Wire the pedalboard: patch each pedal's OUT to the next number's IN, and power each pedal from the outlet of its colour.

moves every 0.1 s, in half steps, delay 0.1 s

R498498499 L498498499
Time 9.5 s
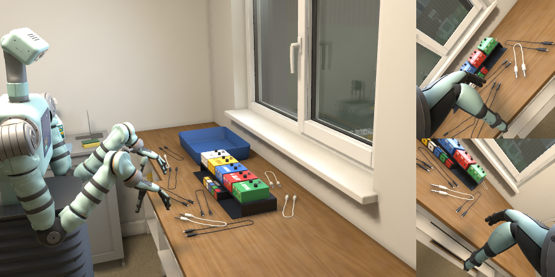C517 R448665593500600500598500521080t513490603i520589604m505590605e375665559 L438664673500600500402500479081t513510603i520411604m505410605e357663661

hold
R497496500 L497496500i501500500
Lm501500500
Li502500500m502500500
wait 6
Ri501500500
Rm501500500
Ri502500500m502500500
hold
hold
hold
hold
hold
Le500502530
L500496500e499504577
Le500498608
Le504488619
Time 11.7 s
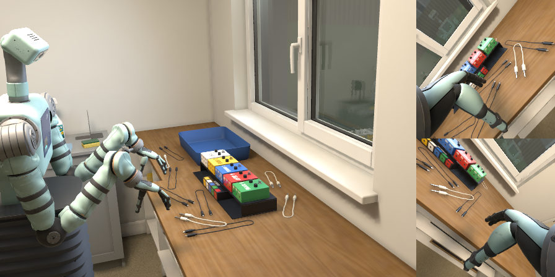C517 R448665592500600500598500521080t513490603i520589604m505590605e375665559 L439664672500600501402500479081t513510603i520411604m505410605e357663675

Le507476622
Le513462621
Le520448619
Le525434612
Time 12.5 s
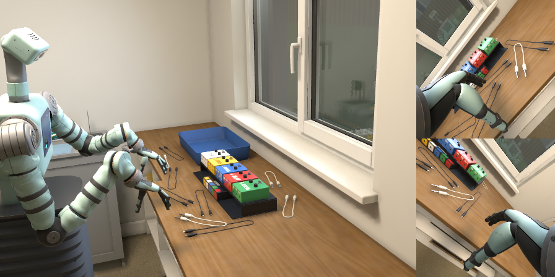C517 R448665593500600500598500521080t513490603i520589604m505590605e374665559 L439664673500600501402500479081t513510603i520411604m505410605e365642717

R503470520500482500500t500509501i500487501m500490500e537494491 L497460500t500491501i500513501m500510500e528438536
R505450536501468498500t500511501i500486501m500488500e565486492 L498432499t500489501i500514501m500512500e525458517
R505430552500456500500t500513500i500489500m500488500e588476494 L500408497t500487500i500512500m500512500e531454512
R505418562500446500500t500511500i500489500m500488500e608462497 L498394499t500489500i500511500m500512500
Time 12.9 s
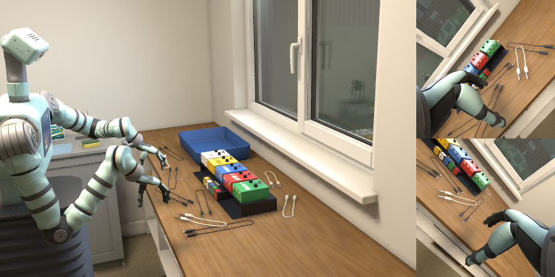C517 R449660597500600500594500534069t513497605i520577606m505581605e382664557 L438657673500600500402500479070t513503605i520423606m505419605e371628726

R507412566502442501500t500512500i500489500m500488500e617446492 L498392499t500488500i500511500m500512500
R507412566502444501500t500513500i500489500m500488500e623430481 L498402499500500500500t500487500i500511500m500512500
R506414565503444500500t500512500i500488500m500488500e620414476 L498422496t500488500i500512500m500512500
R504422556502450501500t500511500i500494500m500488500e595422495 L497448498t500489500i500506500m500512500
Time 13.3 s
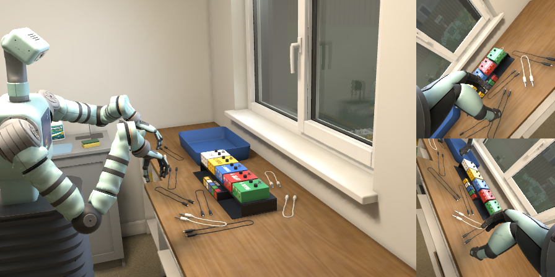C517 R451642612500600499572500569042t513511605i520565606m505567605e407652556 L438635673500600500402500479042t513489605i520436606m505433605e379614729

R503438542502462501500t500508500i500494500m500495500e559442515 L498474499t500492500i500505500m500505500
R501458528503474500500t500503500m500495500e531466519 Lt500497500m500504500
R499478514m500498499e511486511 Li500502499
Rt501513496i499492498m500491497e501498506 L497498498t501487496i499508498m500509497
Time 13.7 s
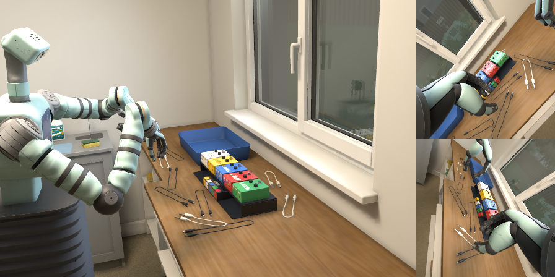C517 R452629622500600500548500588022t513521605i520556606m505557605e422638557 L438628673500600500402500479023t513479605i520443606m505443605e381609730

Rt500502500i500500499m500499500 Lt500498499i500502499m500501499
R498498496500500500500i500501500 Lt501488497i499506499m500505498
Lt499505502i501496501m500497502
hold
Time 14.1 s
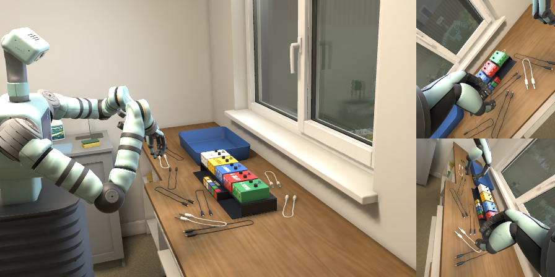C517 R452628622500600500548500588015t513526604i520554605m505554605e422638557 L438628673500600500402500479013t513473603i519448604m505447604e381609730

Li501496501m500497501
hold
R497494498 L497494498t500501500
hold
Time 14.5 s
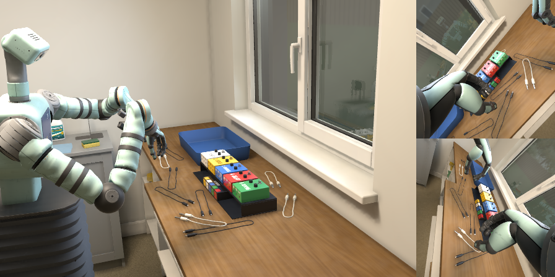C517 R452628622500600500548500588019t513524605i520555605m505555605e422638557 L438629673500600500402500479019t512477605i520445605m505445605e381609730

hold
L497496498
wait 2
B504505502
B511514505
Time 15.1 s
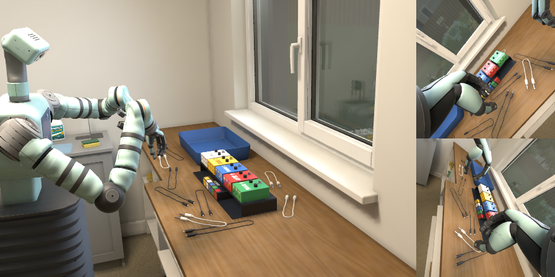C517 R452628622500600500548500588019t513524605i520555605m505555605e423638558 L438628673500600500402500479020t512477605i520444605m505445605e381608731

B520525510
B528535514
B534542516
B536545517
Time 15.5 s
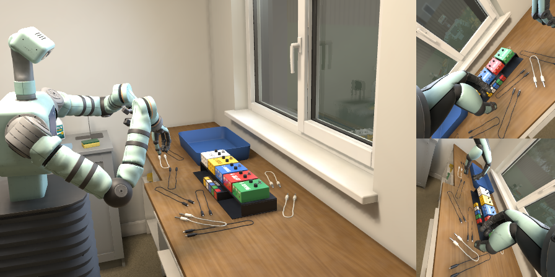C517 R457628635500600501545499589019t513523605i520555605m505555605e429638571 L441627685500600501403500476020t512477605i520445605m505445605e383608742

B536545517
B533542516
B528535514
B521526510
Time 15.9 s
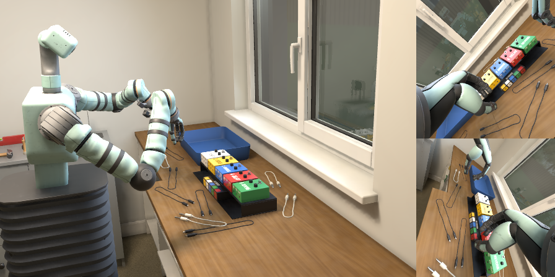C517 R467628666500600500541500591019t513523605i520555605m505555605e442638598 L449629715500600500404500471020t512477605i520445605m505445605e387608767

B512516506
hold
hold
hold
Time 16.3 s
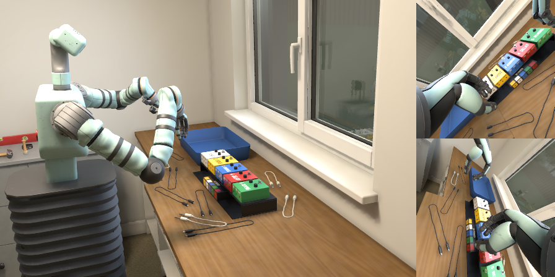C517 R470628678500600499539500592019t513523605i520555605m505555605e447638608 L451629727500600500405500469020t512477605i520445605m505445605e389608777

hold
hold
hold
hold
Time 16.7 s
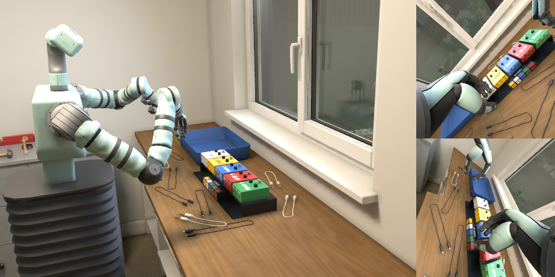C517 R469628676500600500539500592019t513523605i520555605m505555605e446638608 L450628725500600500405500469020t512477605i520445605m505445605e388608776

hold
hold
hold
R498500499e505498494 L498500499
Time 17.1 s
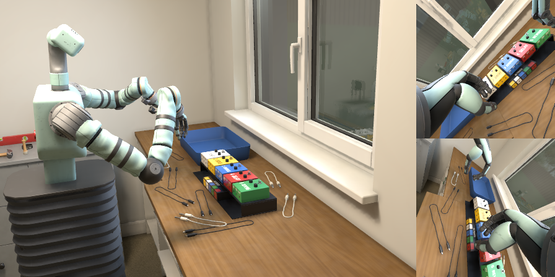C517 R469628676500600500539500592019t513523605i520555605m505555605e446638608 L450628725500600500405500469020t512477605i520445605m505445605e388608776

R500510500e526488467 L500510500e501486508
R500522500e542484446 L501522498e502478517
R500534497e546490444 L500534497e505490516
R500544497e541498451 L500544497499500502500e505506514
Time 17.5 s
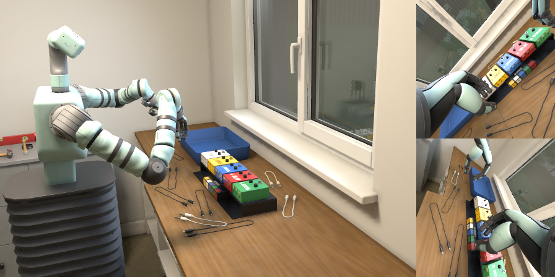C517 R469631677500600500539500592019t513523605i520555605m505555605e451636602 L451631725500600500405500469020t512477605i520445605m505445605e388606778

R500550497500500503500e535504458 L500550500e506516512
R498544499e530508470 L498542499e507520510
R498540499e528512476 L497540498e510522507
R498538499e526512480 L498538499e511524509
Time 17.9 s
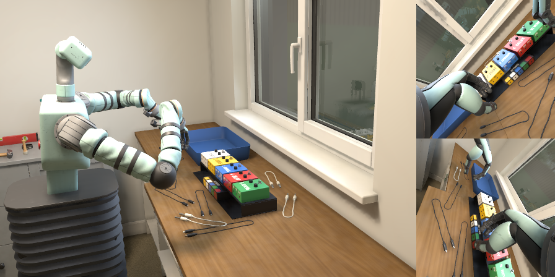C517 R470642677499600499539501592019t513523605i520555605m505555605e459637593 L451642725499600500405499469020t512477605i520445605m505445605e389609781

R498534499e524514486 L498534499e511526509
R498534499e524514488 L498532499e510524507
R497536498e524514488 L498534499e512526507
R497536498e524516488 L497536498e512528507
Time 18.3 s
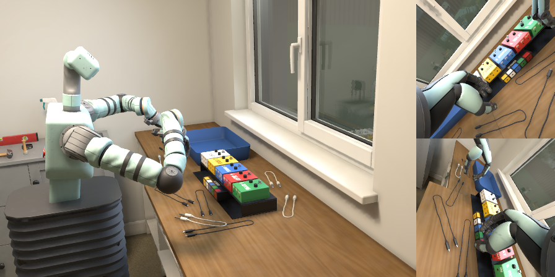C517 R470651677499600500539501592019t513523605i520555605m505555605e465640589 L451651725499600500405499469020t512477605i520445605m505445605e391614783

R498536499e523514490 L497536498e512526507
R498532499e525510491 L498534499e512524507
R497532498e526506490 L497532500e512524507
R497528498e527502491 L497528498e514522505
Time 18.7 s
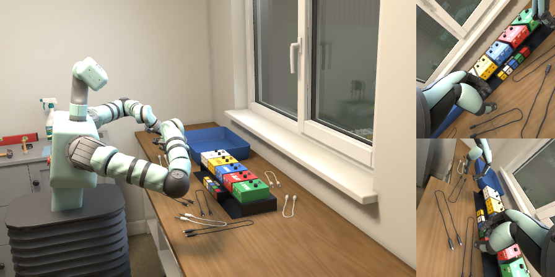C517 R470661677499600500539501592019t513523605i520555605m505555605e471642586 L451661725499600500405499469020t512477605i520445605m505445605e394621785

R497516498e526494495 L497516498501500498500e514512505
R497502498501500498500e516482495 Le508500503
Re505484496 L497496498
hold
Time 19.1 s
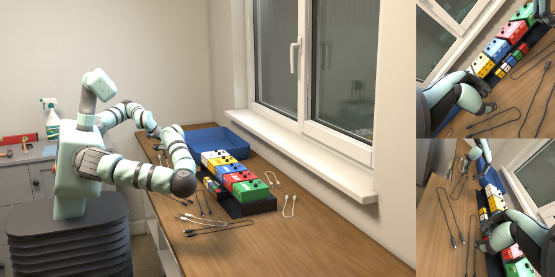C517 R470664676500600500539500592019t513523605i520555605m505555605e475639585 L451664725500600500405500469020t512477605i520445605m505445605e396621786

R496500499
L498500499
L500500500
R495512509500508500500
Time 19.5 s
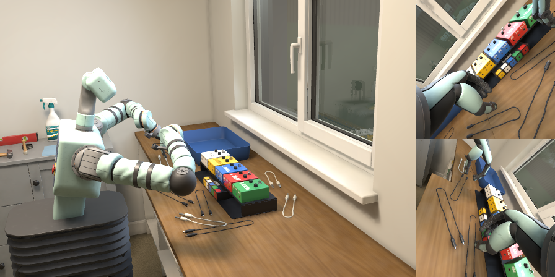C517 R469664676500600500539500592019t513523605i520555605m505555605e475639585 L450664725500600500405500469020t512477605i520445605m505445605e396621786

R487530520500518500500
R483548532500528500500
R478562541500538500500
R477566546500542500500
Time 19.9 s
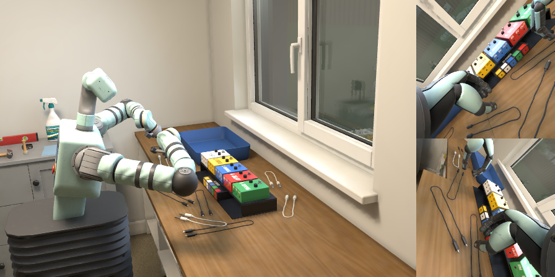C517 R468671681500600500550500586019t513523605i520555605m505555605e476642590 L451664725500600500405500469020t512477605i520445605m505445605e396621786

R477564543500540500500
R480552535500532500500
R486536525500524500500
R491518511
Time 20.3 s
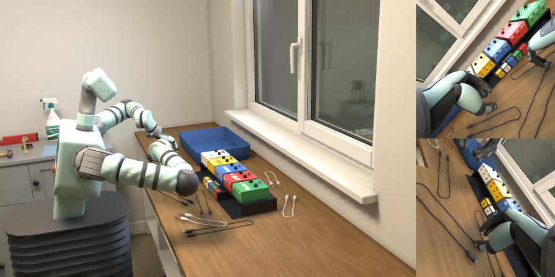C517 R463685690499600500573501568019t513523605i520555605m505555605e476649606 L451664725500600500405500469020t512477605i520445605m505445605e396621786

R496504502501504498500
hold
hold
R503512482
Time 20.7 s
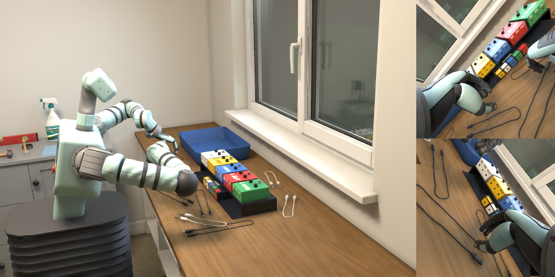C517 R462687692500600500577500564019t513523605i520555605m505555605e475651609 L451664725500600500405500469020t512477605i520445605m505445605e396621786

R508526466
R510538455
R510544455
R506542469
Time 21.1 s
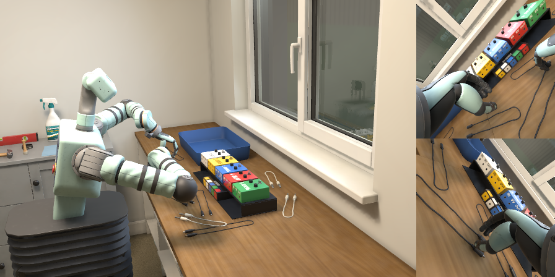C517 R464693686500600500577500564019t513523605i520555605m505555605e474654601 L451664725500600500405500469020t512477605i520445605m505445605e396621786

R501536488
R500526497
R498518499
hold
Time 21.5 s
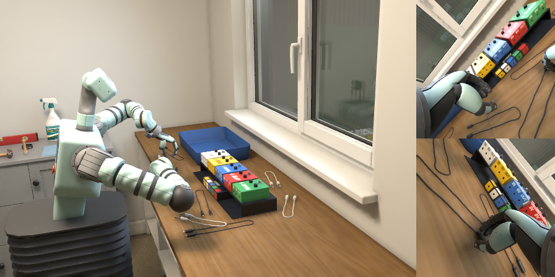C517 R465701682500600500577500564019t513523605i520555605m505555605e472659596 L451664725500600500405500469020t512477605i520445605m505445605e396621786

hold
hold
Rt500499500
R498500499
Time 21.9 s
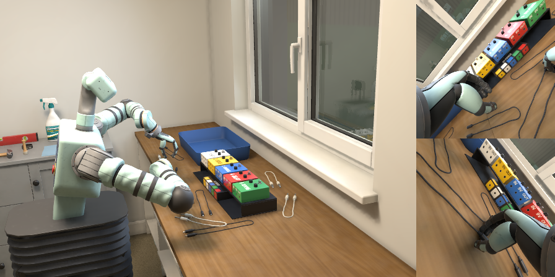C517 R465702682500600500577500564019t513524604i520555605m505555605e471660596 L451664725500600500405500469020t512477605i520445605m505445605e396621786

Rt500502500i500497500m500497500
Rt500505500i500495500m500495500
hold
Rt500505500i500494500m500495500
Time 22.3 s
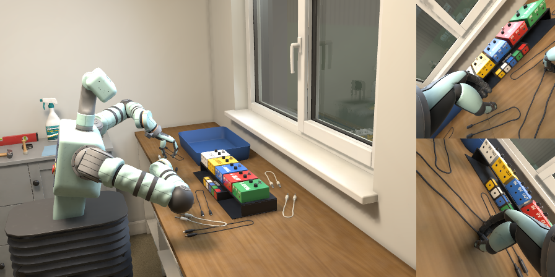C517 R465702682500600500577500564017t513524605i520554606m505553605e471660596 L451664725500600500405500469020t512477605i520445605m505445605e396621786

Rt500506500i500495500m500495500
Rt500507500i500495500m500495500
R500502500500500500500t500508499i500494500m500495500
Rt500504499i500494500m500500499
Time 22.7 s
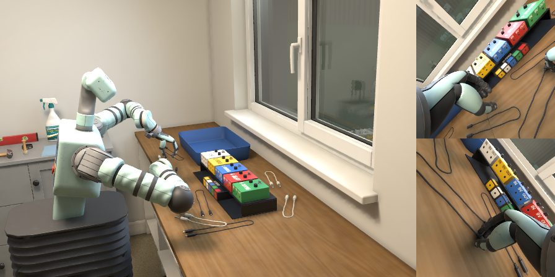C517 R465702682500600500577500564009t513526606i520548606m505548606e471660596 L450664725500600500405500469020t512477605i520445605m505445605e396621786

Rt501512496i499497498m500497498
Rt502519493i498494496m499493496
R501498498t503525491i498493496m499490496
R500480497500502500500t503523491i498492496
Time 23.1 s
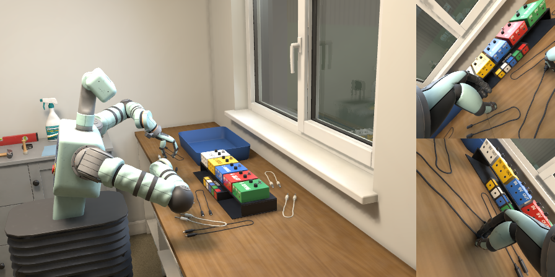C517 R465702682499600500577501564006t512527605i520545605m505547605e471660596 L450664725500600500405500469020t512477605i520445605m505445605e396621786

R495460494500508500500 L500498497500502500500
R484454475500526500500t502521492m500490495 L499500492500516500500
R476458456500544500500 L501504486500530500500
R473464449498552499500 L504510478501544498500
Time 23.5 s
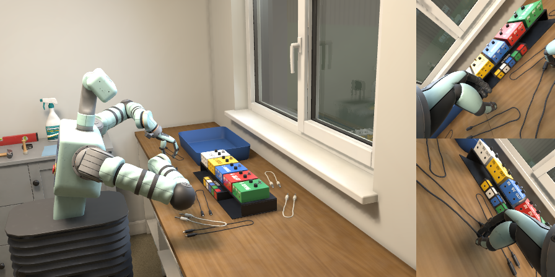C517 R464696680499600500582501557005t513529605i519546605m505547606e473657597 L451665725499600500403499474020t512477605i520445605m505445605e395622786

R474470452498552499500 L508516473498556499500
R479476461498542499500 L509518472498562499500
R485482473498530499500e516440522 L511516473500564500500
R492490484499516502500e510458513 L510516470500564500500
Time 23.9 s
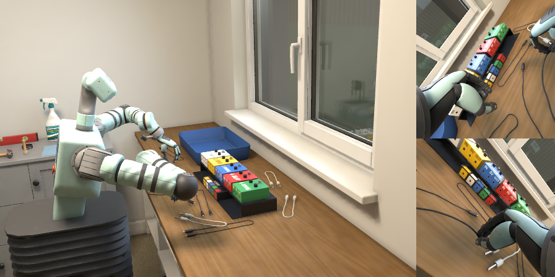C517 R459690670500600501597500524005t513529605i519546605m506547606e476648601 L453668719500600500401500513020t512477605i520445605m505445605e392629787

R496494492499506502500e504484505 L509516469498562499500
L509516472498562499500
L509516472501564498500
L508516470501564498500
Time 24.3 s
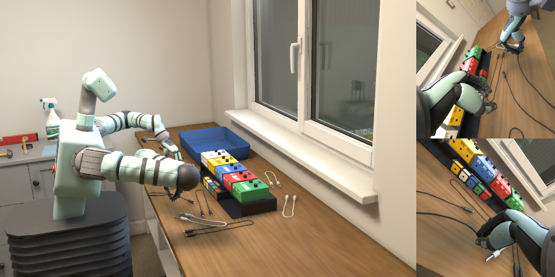C517 R458689668499600500599501517005t513529605i519546605m506547606e477642603 L455672713500600500418500557020t512477605i520445605m505445605e393636787

L509516472500562500500
L509516472500562500500
L510516470500564500500
L510516470501564498500
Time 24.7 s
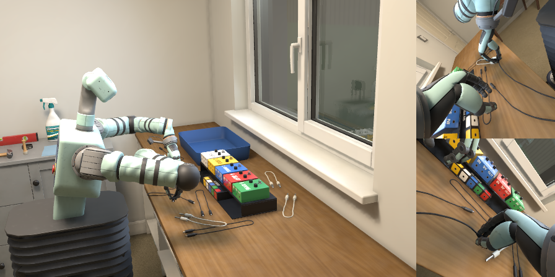C517 R458689668499600500599501517005t513529605i519546605m506547606e477642603 L457677707499600500454500589020t512477605i520445605m505445605e400642782

L508516470501562498500
L508516470500562500500
L509514472500562500500
L509516472498562499500
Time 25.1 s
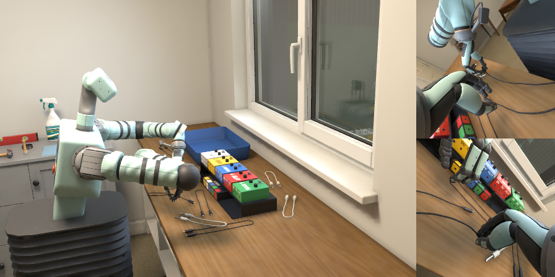C517 R458689668499600500599501517005t513529605i519546605m506547606e477642603 L460681701499600500501500600020t512477605i520445605m505445605e411646774

L509516472498562499500
L509514472501560498500
L508514473501556498500
L504510478501546498500
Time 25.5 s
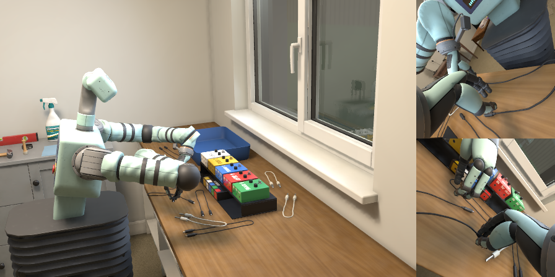C517 R458689668499600500599501517005t513529605i519546605m506547606e477642603 L462685695500600499546501589020t512477605i520445605m505445605e423648763

L503506487501532498500
L500502493501516498500
hold
hold
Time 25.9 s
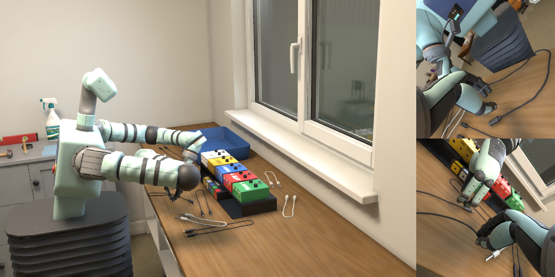C517 R458689668499600500599501517005t513529605i519546605m506547606e477642603 L464687692500600500567500574020t512477605i520445605m505445605e428648755

hold
hold
L499498502
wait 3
L509510495500506500500
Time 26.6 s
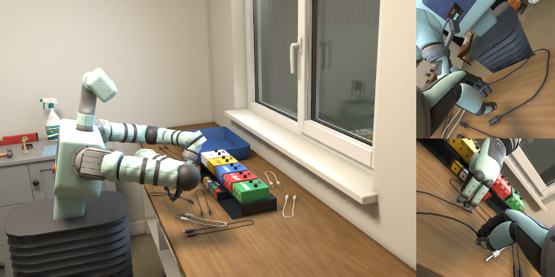C517 R458689668499600500599501517005t513529605i519546605m506547606e477642603 L464687692500600500567500574020t512477605i520445605m505445605e428648756

L524524488500514500500
L538536484500518500500
L541542483500520500500
L525540487501514498500
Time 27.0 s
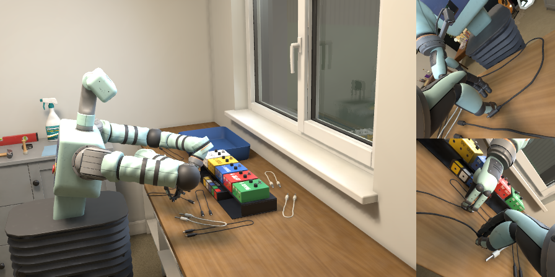C517 R458689668499600500599501517005t513529605i519546605m506547606e477642603 L470694690499600500575501566020t512477605i520445605m505445605e432649748

L508536493501506498500
L500528500
L499516502
L497506500
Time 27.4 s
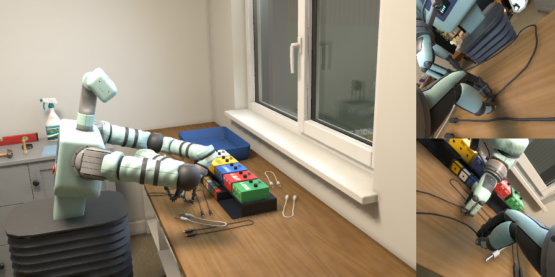C517 R458689668499600500599501517005t513529605i519546605m506547606e477642603 L473702689499600500578501563020t512477605i520445605m505445605e433653741

hold
hold
Lt500496500i500503500m500502500
Lt500494500i500505500m500504500
Li500505500m500504500
